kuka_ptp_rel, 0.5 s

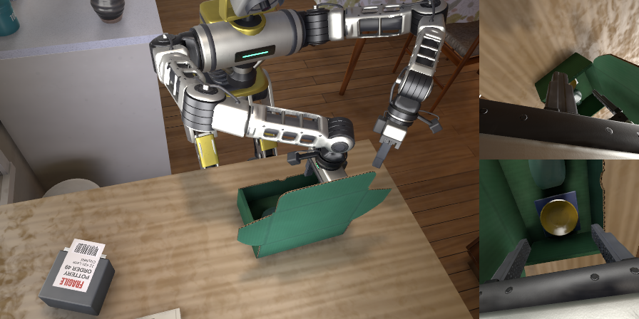R joints 108 3 -104 70 -69 84 -23, 480 30 124, 0 0 -100, -100 5 0, 92. L joints 121 54 -113 105 -72 64 -91, 485 191 170, 28 -30 -91, 61 -68 41, 0. Torso joints 295. Base. Camera 882 -389 952, -53 26 -81, 36 93 6

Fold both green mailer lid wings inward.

R: PTP_REL {A1 1.93, A2 -0.93, A3 1.74, A4 -0.79, A5 0.53, A6 2.67, A7 -4.77}
L: PTP_REL {A1 -4.08, A2 -2.84, A3 3.05, A4 -13.26, A5 7.80, A6 -2.64, A7 7.70}
